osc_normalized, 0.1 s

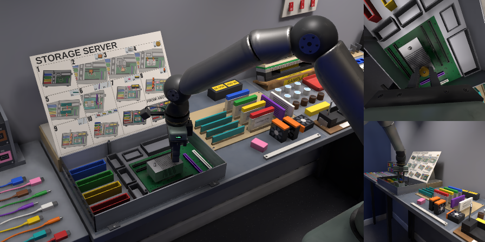R 538 295 65, -1 0 -100, 90 -43 -1, 23. Camera -227 790 825, 68 -46 -57, -53 -85 4

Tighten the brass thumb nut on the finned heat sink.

[0.000, 0.000, 0.000, -0.004, 0.000, -0.335, 0.76]
